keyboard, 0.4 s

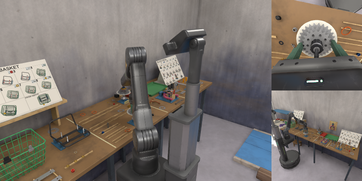R -10 694 1341, 0 100 1, -44 1 -90, 86. Base. Camera 812, 0 38 93, 100 1 0

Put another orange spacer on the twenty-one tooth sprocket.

> r13 w1 z14
